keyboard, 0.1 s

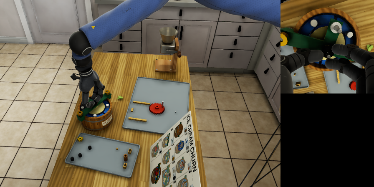R -209 821 842, 8 100 5, 39 -7 92, 9, tips 0 -19 159, 15 18 161, -15 7 157. Base. Camera 947, 1 67 74, 100 -1 0

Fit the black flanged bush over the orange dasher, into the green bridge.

> d1 w1 x9
